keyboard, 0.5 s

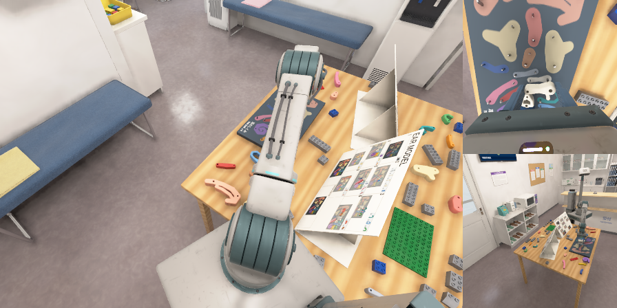R 280 720 749, 0 100 -1, 92 -1 -39, 62. Base. Head -32 54. Camera 793, 0 81 58, 100 0 0

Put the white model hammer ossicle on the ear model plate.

> a1 f5 w2 x10
